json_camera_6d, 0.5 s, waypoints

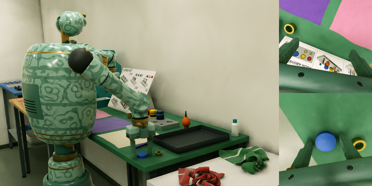R 10 247 1318, 6 98 17, 92 -12 37, 58. L -166 -7 2005, 6 98 17, -69 -8 72, 110. Base. Camera 1336, -5 -98 -17
{"right": {"position": [0.010, 0.247, 1.318], "rotation": [-0.380, -0.137, 0.915, 0.923, -0.117, 0.366], "gripper": 0.058}, "left": {"position": [-0.166, -0.007, 2.005], "rotation": [-0.722, 0.166, -0.672, -0.689, -0.083, 0.720], "gripper": 0.110}, "base": [0.000, 0.000, 0.000]}

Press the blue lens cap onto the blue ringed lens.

{"right": {"position": [0.011, 0.246, 1.318], "rotation": [-0.388, -0.140, 0.911, 0.920, -0.118, 0.373], "gripper": 0.044}, "left": {"position": [-0.166, -0.007, 2.005], "rotation": [-0.722, 0.158, -0.674, -0.690, -0.089, 0.719], "gripper": 0.110}, "base": [0.000, 0.000, 0.000]}
